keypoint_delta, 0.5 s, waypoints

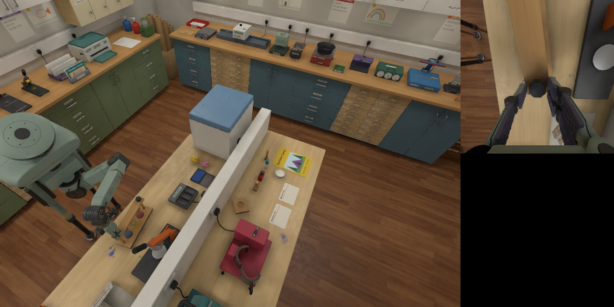R -605 1220 455, 0 100 0, 90 0 -44, 38. Base. Camera 1384, 1 77 64, 100 -1 0

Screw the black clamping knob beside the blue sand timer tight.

R500500500513500494487500506 B500500500
